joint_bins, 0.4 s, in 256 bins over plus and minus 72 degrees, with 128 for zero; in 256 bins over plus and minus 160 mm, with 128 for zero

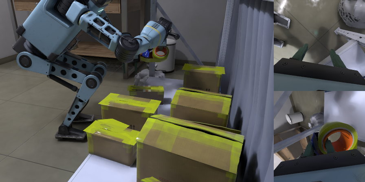R joints 98 22 -56 94 80 -69 -124, 579 32 588, 0 71 -70, -1 -70 -71, 33. L joints 61 42 -57 123 35 -93 -11, 377 189 373, 1 0 -100, 96 28 0, 74. Torso joints 111. Base. Camera 465 -1380 899, -2 92 -40, 100 2 0

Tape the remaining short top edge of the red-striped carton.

128 128 128 128 128 128 128 54 128 128 128 128 128 128 128 172 128 128 124 127
